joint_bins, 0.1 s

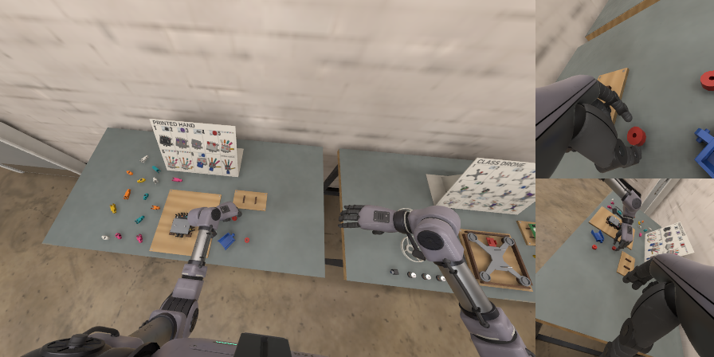R joints -12 55 130 82 -76 -48, 340 -300 299, 0 0 -100, 18 98 0, 96, tips 15 -12 123, 26 105 124, 5 106 125, -16 106 122, -40 102 103. L joints -7 3 89 36 -63 -65, 374 198 31, 0 0 -100, -58 81 0, 21, tips 15 -21 124, 23 -72 126, 5 -44 74, -11 -40 66, -27 -38 60. Torso joints 705. Base. Camera 218 6 944, 39 4 -92, 11 -99 0

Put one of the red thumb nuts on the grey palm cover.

128 128 128 128 128 128 255 128 128 128 128 128 128 128 128 128 128 128 128 128 128 128 128 128 125 129 130 126 34 128 128 128 128 128 128 128 128 128 128 128 128 128 128 128 128 128 128 128
